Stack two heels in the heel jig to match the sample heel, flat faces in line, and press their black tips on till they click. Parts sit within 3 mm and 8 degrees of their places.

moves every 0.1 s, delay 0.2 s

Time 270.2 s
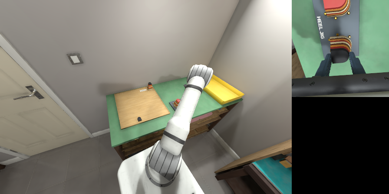C545 R607670421500600500467500594040e564566352 E475545

R500501500500501500512
R500501500
hold
hold
R500499500
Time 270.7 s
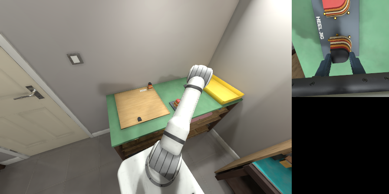C545 R607671421500600500468500595044e564566352 E475545

R500493499
R498488499
R492486496
R483488493500501500500
R471491488500506500500
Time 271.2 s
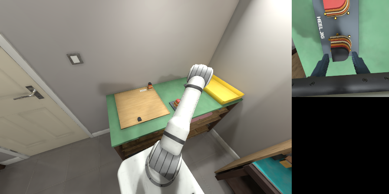C545 R607668421500600500468500595052e564565352 E475545

R461495484500513500500
R457498482500522500500
R458500482500529501500
R460500483500533501500
R462500484500534500500
